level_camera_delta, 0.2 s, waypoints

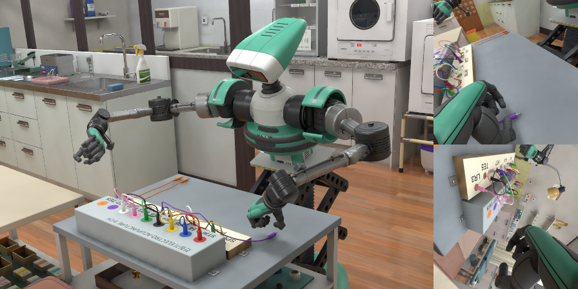R -474 500 1572, -60 43 -68, 75 1 -66, 12, tips 17 27 107, 18 66 107, 6 43 74, -10 40 66, -22 39 59. L 123 640 1318, 25 93 26, 73 0 -68, 9, tips 18 -30 106, 18 -64 108, 7 -44 74, -10 -40 66, -22 -39 60. Base. Camera 676, -1 28 96, 100 5 0

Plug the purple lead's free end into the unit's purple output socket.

R500501500500500500499t500500500i500501500m500500500r500500500l501500499 L499507503498501502501t500500500i500500500m500500500r500499499l501500500 B500500500
